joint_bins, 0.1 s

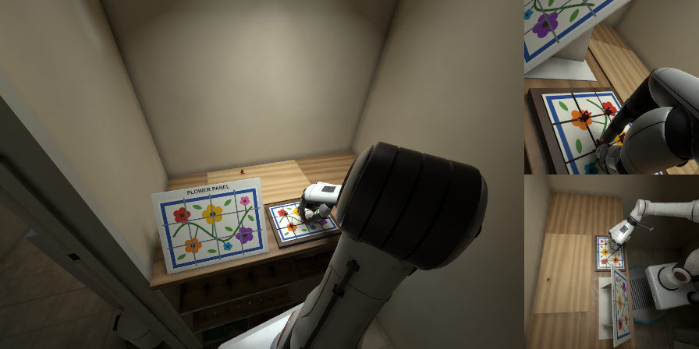R joints 59 4 125 31 79 -144, 406 -229 915, 14 11 -98, 82 55 18, 0, tips 22 54 177, 23 80 178, 9 64 89, -15 61 80, -31 59 72. Torso joints 438. Base. Camera 20 122 1517, 72 -30 -62, -39 -92 0

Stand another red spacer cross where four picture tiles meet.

128 128 128 128 128 128 0 128 128 128 128 128 128 128 128 128 128 128 128 128 128 128 128 128 128 128
